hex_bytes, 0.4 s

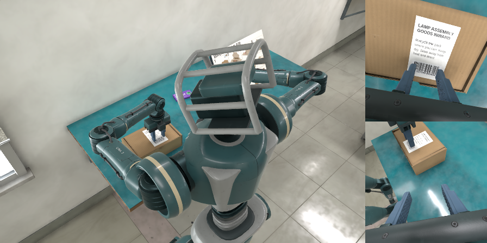R 123 939 1022, -67 73 -18, -31 -5 95, 60. L -112 1026 909, -1 100 -1, 81 1 59, 40. Base. Camera 1128, 0 71 70, 100 0 0

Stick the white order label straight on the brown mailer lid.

80080080080080080075593580189A800800800A2E800800800
